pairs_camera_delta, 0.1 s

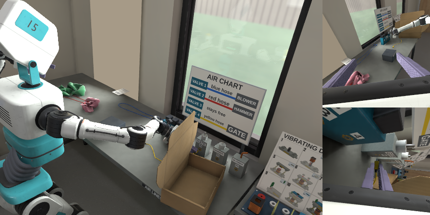R 178 235 1338, 81 59 7, 46 -55 -69, 13. L -670 -217 1452, 92 34 18, -2 50 -86, 128. Base. Camera 1669, 8 -88 -47

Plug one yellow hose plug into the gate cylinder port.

R: position x=+3 y=+2 z=-1 rotation rx=-0.1 ry=+0.1 rz=+0.0 grip=-13 | L: position x=+0 y=+0 z=+0
